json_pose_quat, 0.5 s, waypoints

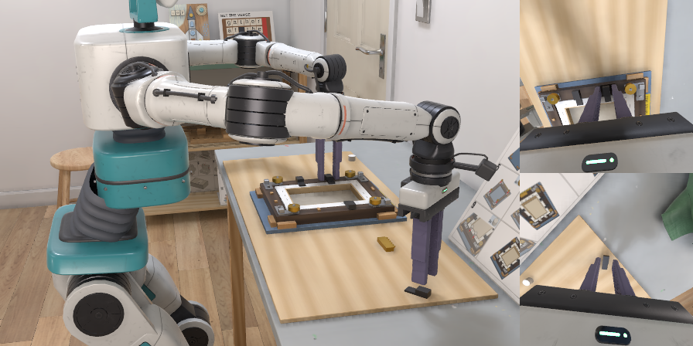R 482 -459 835, 0 -1 -100, -79 -61 1, 28. L 483 50 835, 0 0 -100, 100 -5 0, 26. Base. Camera 18 -1316 1350, 20 92 -33, 98 -22 -3
{"right": {"position": [0.482, -0.459, 0.835], "rotation": [0.004, 0.899, -0.439, 0.002], "gripper": 0.028}, "left": {"position": [0.483, 0.050, 0.835], "rotation": [0.000, 0.723, 0.690, 0.001], "gripper": 0.026}, "base": [0.000, 0.000, 0.000]}

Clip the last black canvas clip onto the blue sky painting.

{"right": {"position": [0.483, -0.457, 0.807], "rotation": [-0.003, 0.902, -0.432, -0.002]}, "left": {"position": [0.520, 0.105, 0.868], "rotation": [0.001, 0.800, 0.600, 0.001], "gripper": 0.032}}
